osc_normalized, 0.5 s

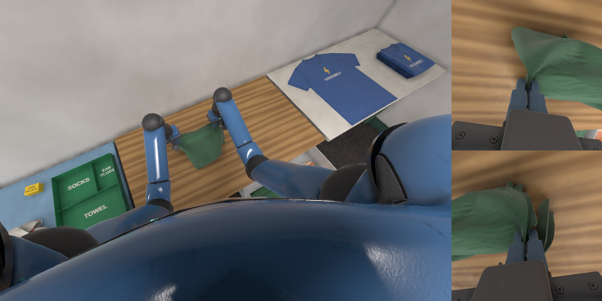R 577 -58 373, 8 17 -98, 25 -96 -14, 8. L 521 148 372, 16 -14 -98, 24 -95 18, 7. Base. Camera 91 -12 1083, 42 -9 -90, -20 -98 0

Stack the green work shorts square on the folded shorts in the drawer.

[-0.129, -0.110, 0.211, 0.013, -0.061, -0.134, 0.91, -0.008, -0.081, 0.215, 0.011, -0.062, -0.110, 0.89, 0.000, 0.000, 0.000]
